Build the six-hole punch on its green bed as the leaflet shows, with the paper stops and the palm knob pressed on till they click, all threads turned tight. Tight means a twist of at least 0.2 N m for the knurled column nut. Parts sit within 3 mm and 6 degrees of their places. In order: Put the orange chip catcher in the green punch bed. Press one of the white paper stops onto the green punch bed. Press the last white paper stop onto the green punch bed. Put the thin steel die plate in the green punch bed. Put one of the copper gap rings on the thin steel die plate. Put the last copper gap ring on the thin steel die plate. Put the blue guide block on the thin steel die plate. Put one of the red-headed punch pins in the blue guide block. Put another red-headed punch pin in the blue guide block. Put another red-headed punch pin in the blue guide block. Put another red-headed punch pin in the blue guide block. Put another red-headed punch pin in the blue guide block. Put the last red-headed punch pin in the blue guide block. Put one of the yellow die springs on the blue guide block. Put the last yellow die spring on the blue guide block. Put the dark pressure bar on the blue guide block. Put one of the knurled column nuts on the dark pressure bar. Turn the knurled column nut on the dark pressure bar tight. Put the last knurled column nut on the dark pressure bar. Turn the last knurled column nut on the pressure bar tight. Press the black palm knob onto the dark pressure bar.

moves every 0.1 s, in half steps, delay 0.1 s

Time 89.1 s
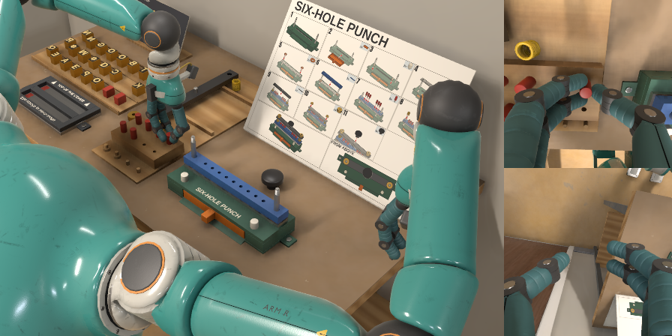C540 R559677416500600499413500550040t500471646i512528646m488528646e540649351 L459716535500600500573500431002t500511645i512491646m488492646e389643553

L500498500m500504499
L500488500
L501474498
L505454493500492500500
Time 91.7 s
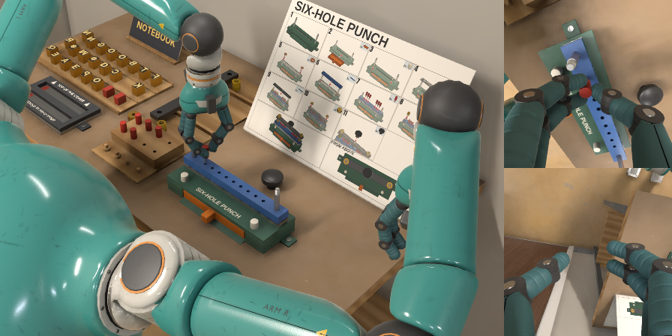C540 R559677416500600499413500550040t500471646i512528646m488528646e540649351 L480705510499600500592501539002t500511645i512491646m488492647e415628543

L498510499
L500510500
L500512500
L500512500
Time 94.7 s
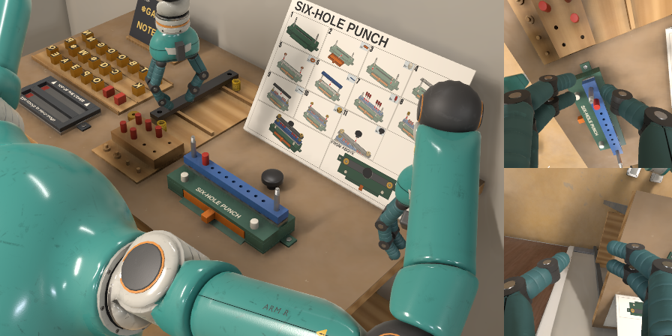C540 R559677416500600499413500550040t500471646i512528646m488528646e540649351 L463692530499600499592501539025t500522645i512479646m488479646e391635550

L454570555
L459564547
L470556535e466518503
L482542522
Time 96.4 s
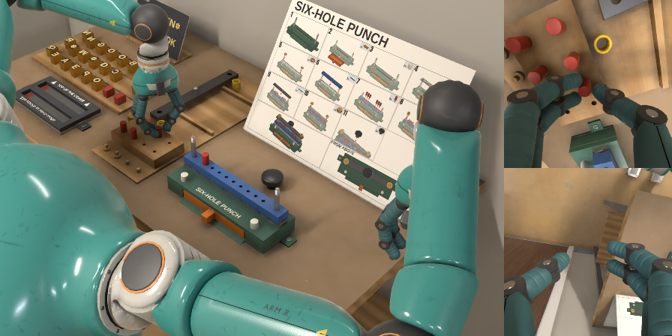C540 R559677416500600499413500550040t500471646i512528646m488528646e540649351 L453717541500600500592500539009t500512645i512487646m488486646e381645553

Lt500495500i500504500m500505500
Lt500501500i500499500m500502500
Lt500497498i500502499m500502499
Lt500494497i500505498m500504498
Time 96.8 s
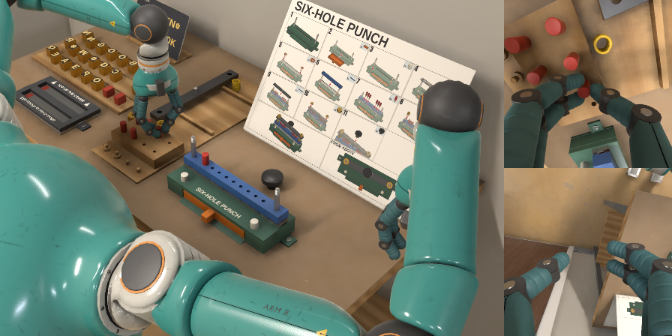C540 R559677416500600499413500550040t500471646i512528646m488528646e540649351 L453717541500600500592500539005t500511646i512488647m488489647e381645553

Lt500495498i500504499m500503499
hold
Lm500502499
hold
hold
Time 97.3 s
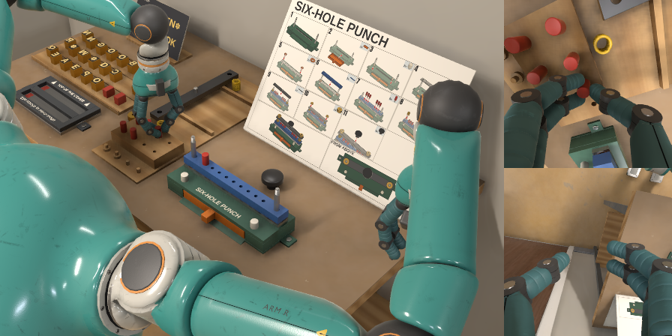C540 R559677416500600499413500550040t500471646i512528646m488528646e540649351 L453717541500600500592500539003t500509645i512488647m488490646e381645553

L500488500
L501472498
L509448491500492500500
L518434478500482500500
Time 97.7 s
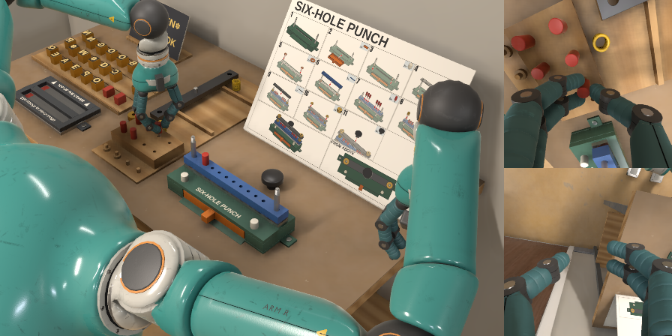C540 R559677416500600499413500550040t500471646i512528646m488528646e540649351 L454713541500600500592500539003t500509645i512488647m488490646e381644553

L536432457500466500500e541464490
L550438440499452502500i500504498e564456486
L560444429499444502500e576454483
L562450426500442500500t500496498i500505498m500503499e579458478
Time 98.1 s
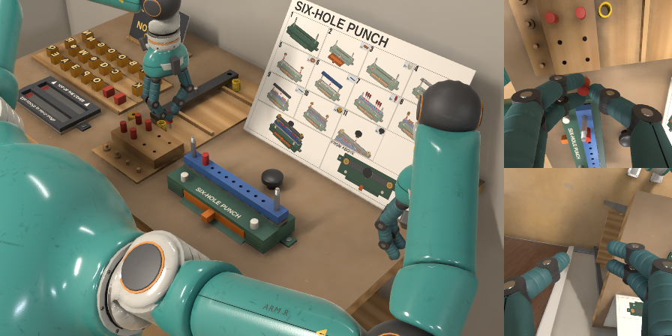C540 R559677416500600499413501550040t500471646i512528646m488528646e540649351 L462698531500600500577501563003t500509645i512489646m488490646e388637551

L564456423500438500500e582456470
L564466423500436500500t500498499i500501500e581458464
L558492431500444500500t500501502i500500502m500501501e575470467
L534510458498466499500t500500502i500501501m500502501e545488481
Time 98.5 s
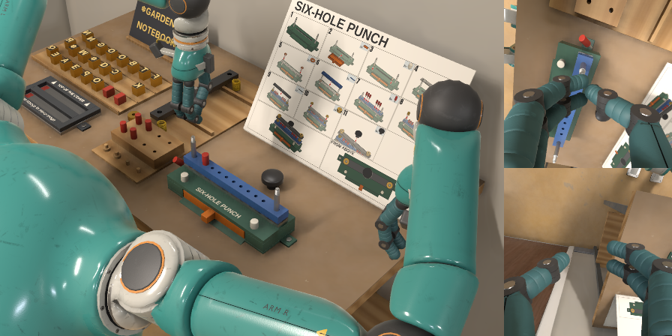C540 R560677416500600499413501550040t500471646i512528646m488528646e540649351 L478691513499600500538500593000t500505644i512492645m488493645e410626543

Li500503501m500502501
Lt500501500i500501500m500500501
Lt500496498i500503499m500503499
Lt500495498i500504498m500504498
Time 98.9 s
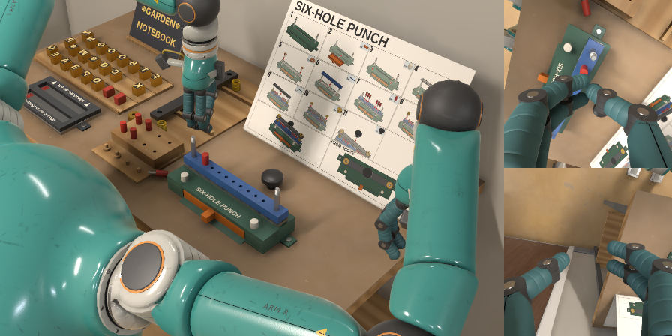C540 R559677416500600499413501550040t500471646i512528646m488528646e540649351 L479692512499600500533500594000t500506645i512494646m488494647e412626542

L500500500500500500500t500496499i500502499m500503499
L500500500t500508503i500489504m500489504
Lt500534508i500466507m500467507
Lt500553506i500443503m500444503
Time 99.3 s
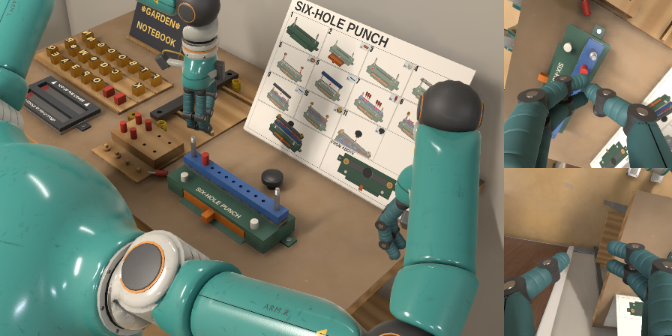C540 R559677416500600499413500550040t500471646i512528646m488528646e540649351 L479692512500600500533501594012t500513648i512484650m488485650e412626542

Lt500558499i500442497m500442497
Lt500541494
Lt500523494
Lt500510496m500492497
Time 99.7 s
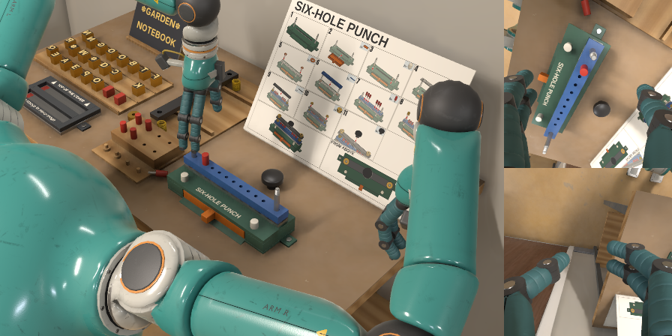C540 R559677416500600499413500550040t500471646i512528646m488528646e540649351 L479692512500600500533500594121t500568648i512430648m488431649e412626542

hold
Lt500503499
L497502500t500495500i500505500m500505500
L489508502500502500500t500487500i500511500m500512500
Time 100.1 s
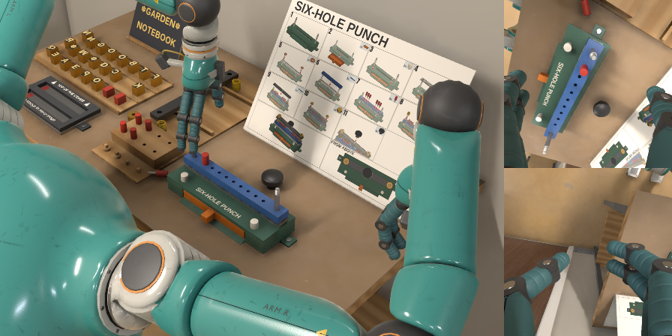C540 R559677416500600499413500550040t500471646i512528646m488528646e540649351 L479692512500600500533500594126t500574646i512428647m488427647e411626543

L475518507500506500500t500488500i500511500
L458534512500512500500t500490499i500510499m500510499
L441548517500516500500t500494499i500510499m500510499
L429556521500520500500t500495500i500510500m500511500
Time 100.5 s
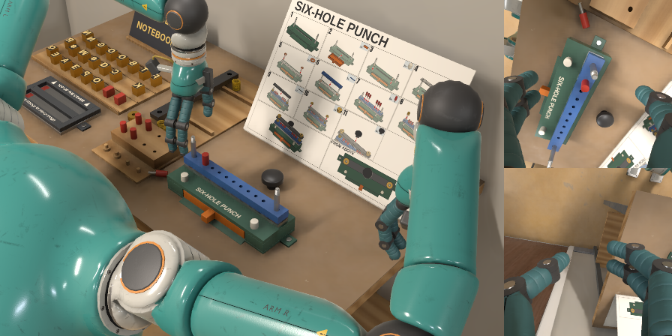C540 R560677416500600499413500550040t500471646i512528646m488528646e540649351 L472697513500600500539500592103t500561646i512440647m488440647e407628545

L427560520500520500500t500495500i500511500m500512500
L441556515500516500500t500494500i500512498m500512498
L459546510500512500500t500492500i500511495m500512494
L478534507t500492500i500512489m500513488e482510505
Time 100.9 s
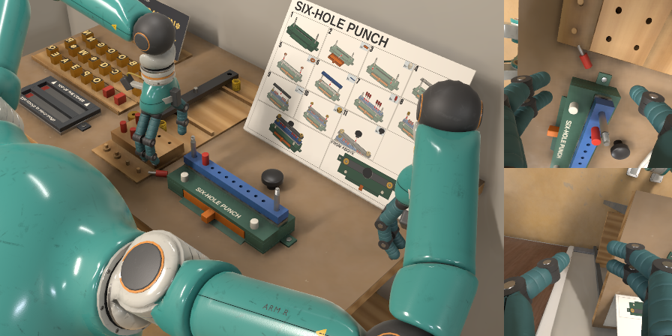C540 R559677416500600499413500550040t500471646i512528646m488528646e540649351 L457710517500600500551500586079t500553645i512456645m488457644e393636551

L490522503t500492499i500513486m500513486
L497510500t500492496i500512489m500511490
L500504500t500491492i500511494m500510495
Lt500490489i500509498m500508499
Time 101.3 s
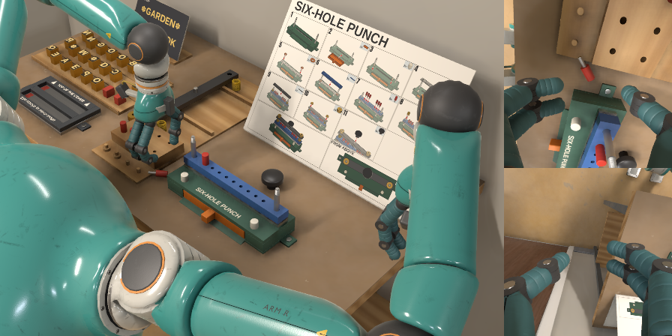C540 R559677416500600499413500550040t500471646i512528646m488528646e540649351 L456713517500600500552500585057t500544643i512470632m488470632e392636551

Lt500488487i500506499m500506499
Lt500490491
Lt500492496
Lt500494499
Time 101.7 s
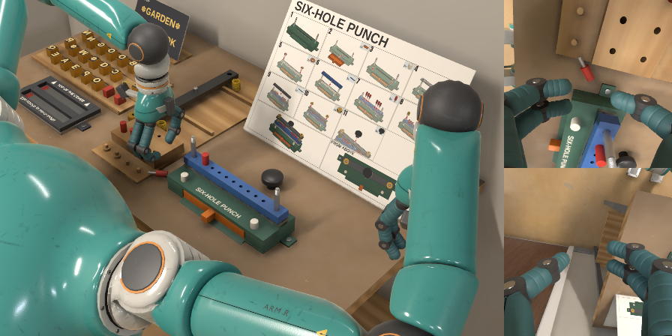C540 R559677416500600499413500550040t500471646i512528646m488528646e540649351 L456713517500600500552500586036t500530630i512477631m488477631e392636551

Lt500495500
L500502500t500496500
L498512499
L497526498499502502500
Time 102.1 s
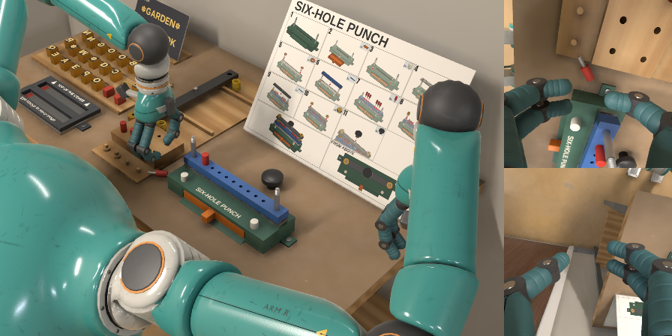C540 R559677416500600499413500550040t500471646i512528646m488528646e540649351 L456714517500600500552500586030t500524630i512477631m488477630e392636551

L497536498
L498540499
L498538499
L500532497
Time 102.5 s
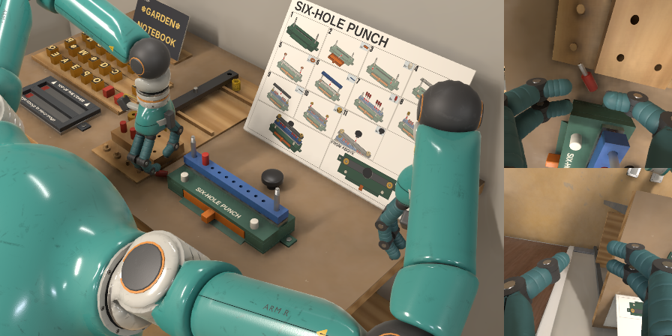C540 R559677416500600499413500550040t500471646i512528646m488528646e540649351 L456721517499600499553501585030t500524630i512477631m488477630e394639552

L501528498
L500526500
L500522500
L500516500
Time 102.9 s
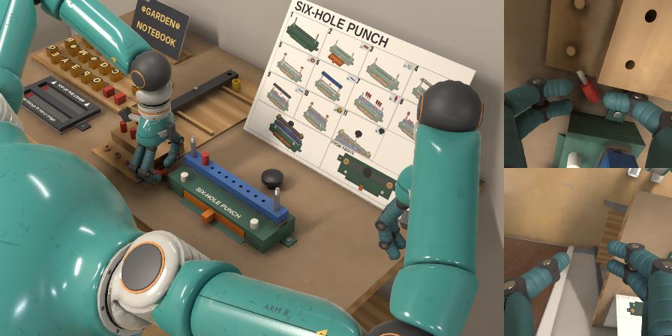C540 R559677416500600499413500550040t500471646i512528646m488528646e540649351 L456728517499600499553501585030t500524630i512477631m488477630e396643553

L500510500
hold
L500500500
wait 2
L500502500
L500504500
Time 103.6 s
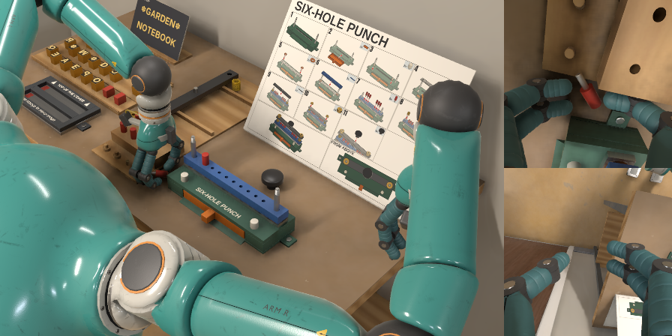C540 R559677416500600499413500550040t500471646i512528646m488528646e540649351 L456729517499600499553501585030t500524630i512477631m488477630e397643554

L500506500
L500506500
L500506500
L500500500
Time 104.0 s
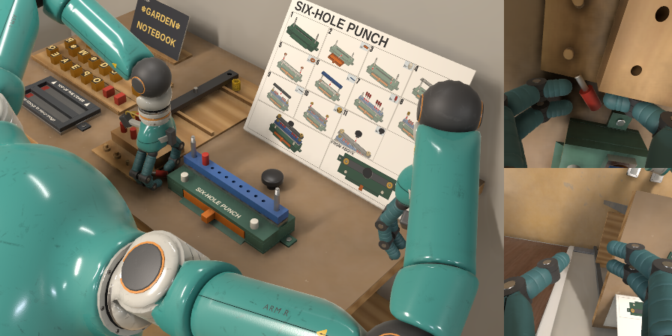C540 R559677416500600499413500550040t500471646i512528646m488528646e540649351 L456730517499600499553501585029t500524629i512477630m488477630e397644554

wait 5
Lt500497500i500504500m500504500
Lt500496500i500505500
Lm500505500
Lt500497500i500505500m500505500
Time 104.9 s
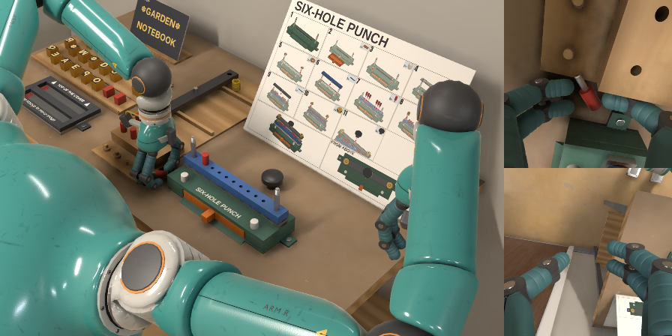C540 R559677416500600499413500550040t500471646i512528646m488528646e540649351 L456730517499600499553501585025t500522630i512480630m488480630e397644554

Lt500497500i500505500m500504500
Lt500497500i500505500m500505500
Lt500497500i500505500m500505500
Lt500496500i500505500
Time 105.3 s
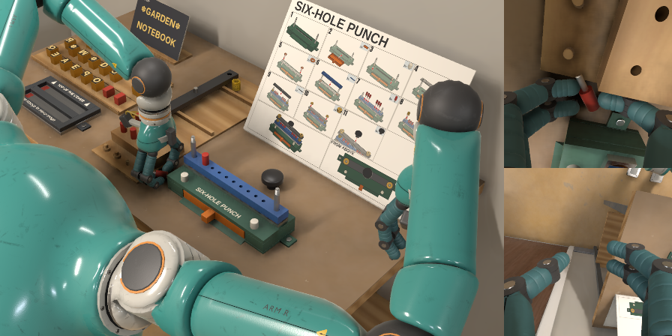C540 R559677416500600499413500550040t500471646i512528646m488528646e540649351 L456730517499600499553501585016t500518630i512485630m488485630e397644554

L500502500t500496500i500505500m500505500
Lt500496500i500502500m500505500
Lt500501500m500500501
Lt500498498i500502499m500501499
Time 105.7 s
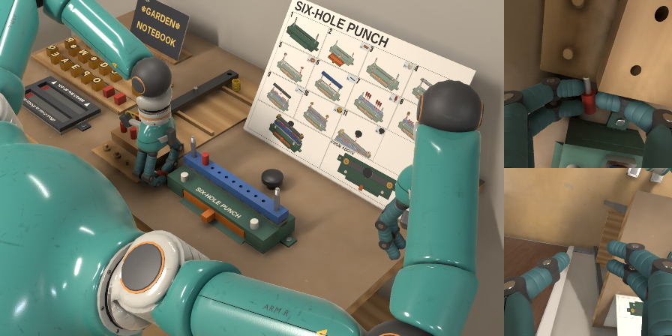C540 R559677416500600499413500550040t500471646i512528646m488528646e540649351 L456730517499600499553501585009t500515630i512489631m488489631e397644554

Lt500496497i500504498m500502498
Lt500494496i500505497m500504497
hold
L500502500t500494498i500505498m500505498
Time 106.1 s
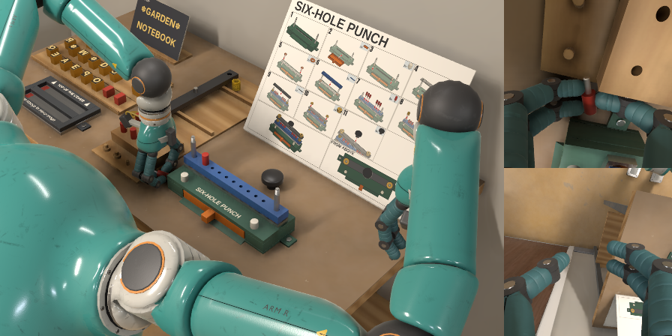C540 R559677416500600499413500550040t500471646i512528646m488528646e540649351 L456730517499600499553501585008t500515629i512490630m488490630e397644554

hold
L500502500
hold
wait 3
L500498500503500500500
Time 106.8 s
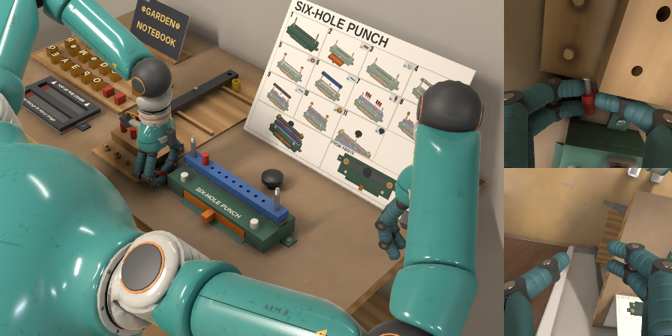C540 R559677416500600499413500550040t500471646i512528646m488528646e540649351 L456730517499600499553501585007t500514629i512490630m488490630e397644554

L500494500
L500488500
L499480502
L499456502
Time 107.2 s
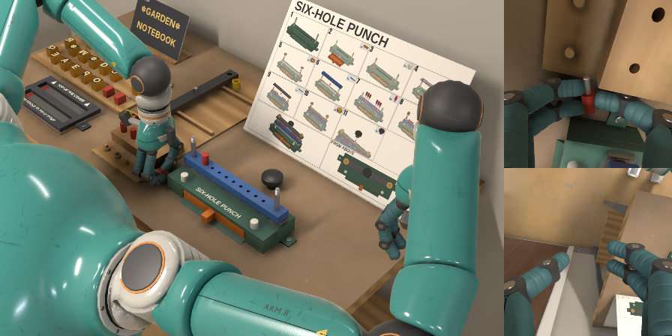C540 R560677416500600499413500550040t500471646i512528646m488528646e540649351 L456729517499600500553500585007t500514629i512490630m488490630e397643553

L502430501
L508418503500498500500
L515418506499494502500e490466486
L531422515499484502500e505468486
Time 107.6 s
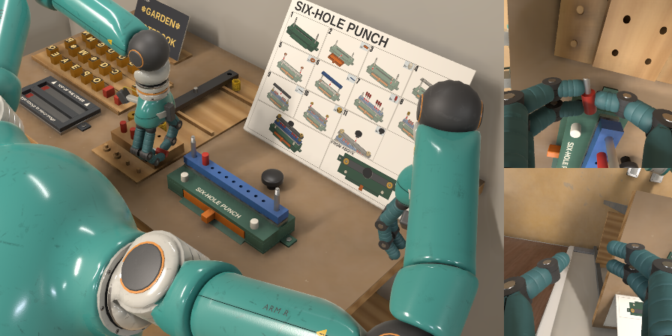C540 R559677416500600499413500550040t500471646i512528646m488528646e540649351 L457714517500600500552500586007t500514629i512490630m488490630e393639552

L545430522500478500500e521476488
L558448529500472500500e535480488
L564466531500470500500
L556484525500474500500
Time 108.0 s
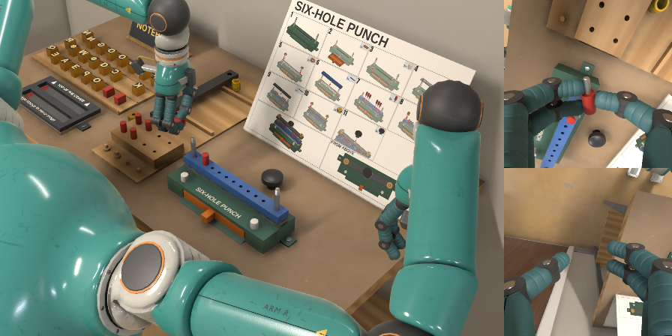C540 R559677416500600499413501550040t500471646i512528646m488528646e540649351 L467701523499600500536501593007t500514629i512490630m488490630e397633549

L544494521500480500500
L544502521500480500500
L553508525501474498500
L564530531503470500500
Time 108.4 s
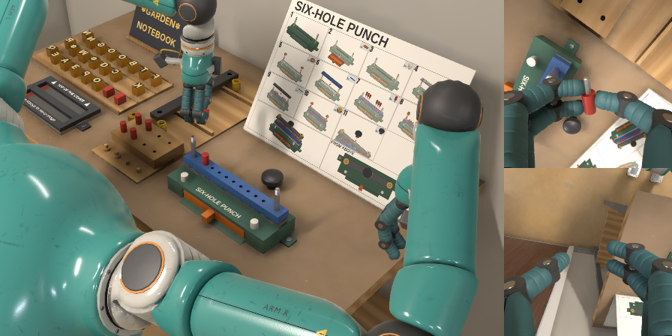C540 R559677416500600499413501550040t500471646i512528646m488528646e540649351 L479700528499600499516501599007t500514629i512490630m488490630e408633547

L567554533501468498500
L555578526500474500500e556530498
L537592517500482500500e542532500
L519586508501492498500
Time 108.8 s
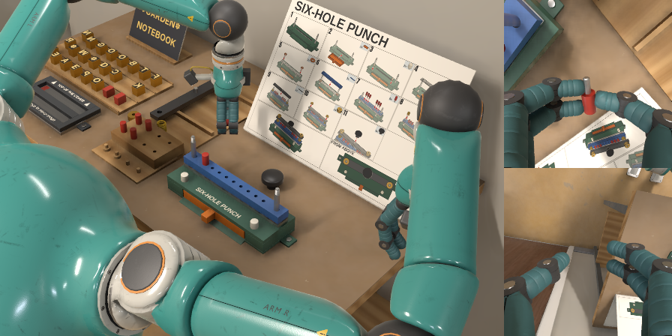C540 R560677416500600499413501550040t500471646i512528646m488528646e540649351 L491715534499600500497500600007t500514629i512490630m488490630e420639547

L508574503501496498500
L502550501
L498532499
L498514499
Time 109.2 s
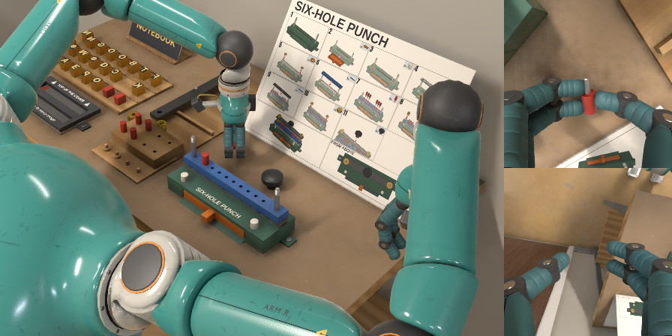C540 R559677416500600499413500550040t500471646i512528646m488528646e540649351 L492727535499600500496500600007t500514629i512490630m488490630e423645548

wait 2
L500500500m500506497
L502504501
L502510501
L500512500
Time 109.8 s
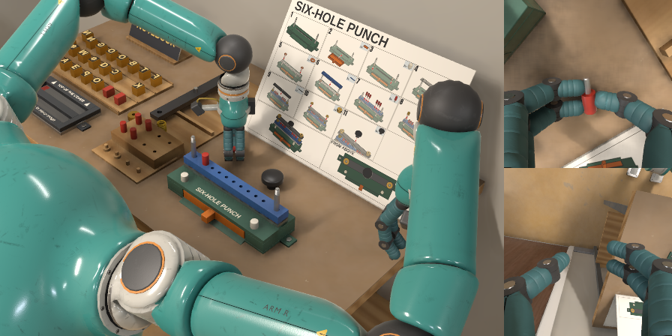C540 R559677416500600499413500550040t500471646i512528646m488528646e540649351 L492728535499600500496500600007t500514629i512490630m488490630e423645548

L500508500
L500506500
L500506500
L500506500
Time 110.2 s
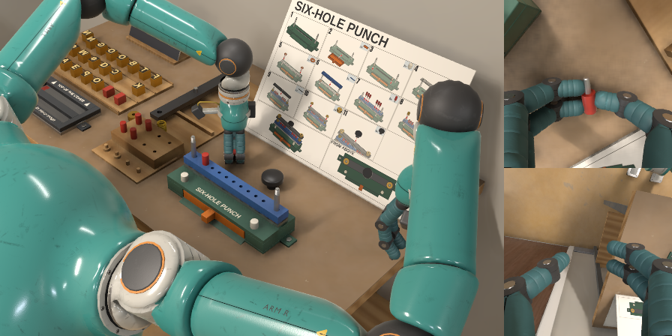C540 R559677416500600499413500550040t500471646i512528646m488528646e540649351 L492730535499600500496500600007t500514629i512490630m488490630e423646548

hold
L500500500
hold
hold
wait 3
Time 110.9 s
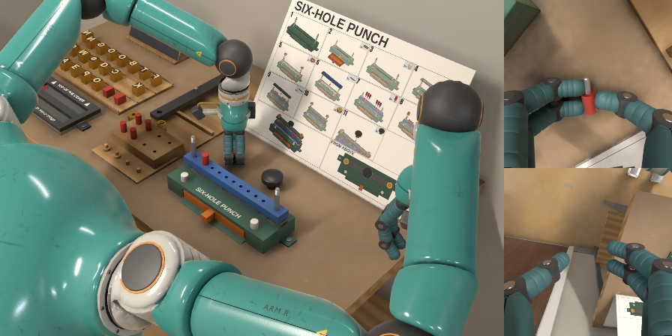C540 R559677416500600499413500550040t500471646i512528646m488528646e540649351 L492730535499600500496500600007t500514629i512490630m488490630e423646548

Lt500497499i500503499m500503498
Lt500501500i500501500m500501500
Lt500502500i500498500m500499500
Lt500503500i500497500m500497500
Lt500503500i500495500m500496500
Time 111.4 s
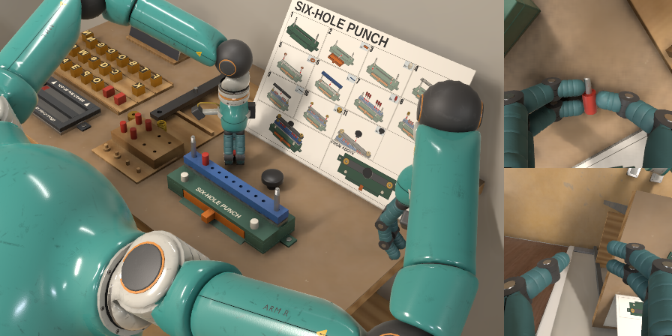C540 R559677416500600499413500550040t500471646i512528646m488528646e540649351 L492730535499600500496500600010t500516630i512489631m488489630e423646548

Lt500507500i500491500m500491500
Lt500507500
Lt500507500
hold
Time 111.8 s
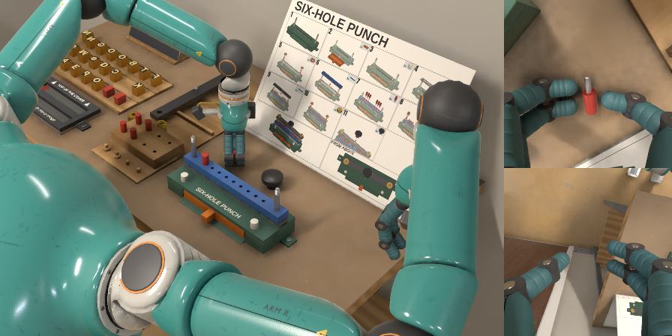C540 R559677416500600499413500550040t500471646i512528646m488528646e540649351 L492730535499600500496500600024t500523629i512481630m488482630e423646548

Lt500501500
L500494500t500498500
L500480500t500496500
L502458501
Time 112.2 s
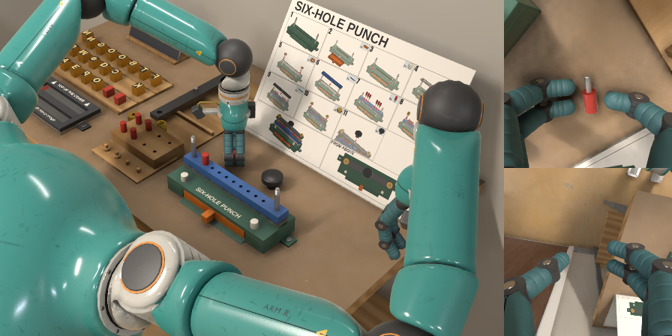C540 R559677416500600499413500550040t500471646i512528646m488528646e540649351 L492728535499600500496500600026t500523629i512480630m488480630e423645548

L502434501
L500424500500506500500
L498432499500516500500
L500452500500534500500
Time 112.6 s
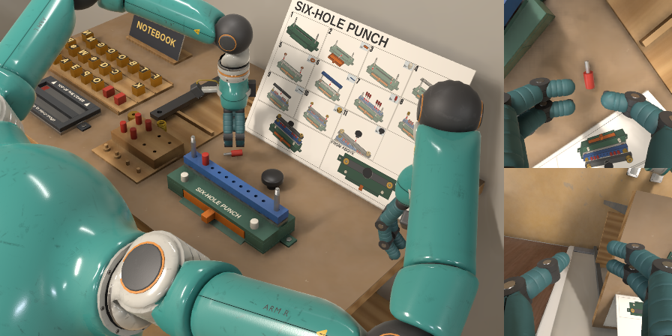C540 R559677416500600499413500550040t500471646i512528646m488528646e540649351 L492716535500600500499500600024t500521629i512480630m488480630e421641547

L502472501502556501500
L502488501500574503500
L502494501499586502500e500506503
L502496501500590500500
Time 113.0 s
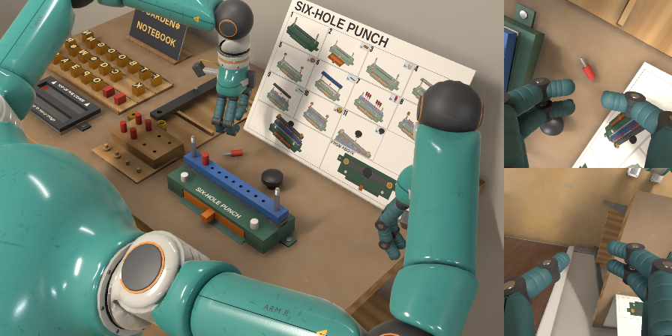C540 R560677416500600499413500550040t500471646i512528646m488528646e540649351 L492710535499600500550500587024t500521629i512480630m488480630e420640548

L502496501500592500500
L500498500500592500500
L500498500500594500500
L500496500500594500500e500508503
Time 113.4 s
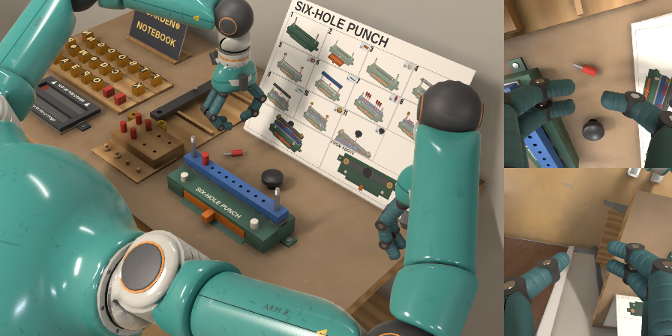C540 R560677416500600499413500550040t500471646i512528646m488528646e540649351 L492709535500600500590500543024t500521629i512480630m488480630e420642549

L502496501500592500500
L502496501500590500500
L502498501500592500500
L500498500500594500500
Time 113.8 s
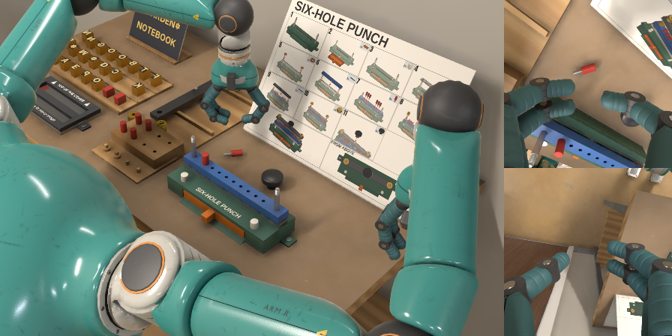C540 R559677416500600499413500550040t500471646i512528646m488528646e540649351 L493708535500600500594500467024t500521629i512480630m488480630e420646550

L501496498500592500500e502504501
L503496500500592500500
L502496501500588500500
L500500500500580500500
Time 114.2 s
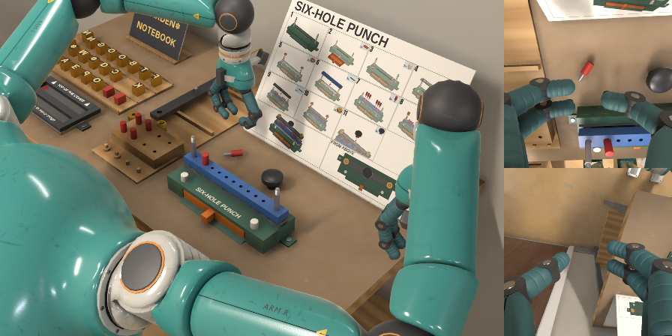C540 R559677416500600499413500550040t500471646i512528646m488528646e540649351 L493708535500600499554500416024t500521629i512480630m488480630e420647550

L500504500500566500500
L500512500500546500500
L500518500500526500500
L500516500500510500500
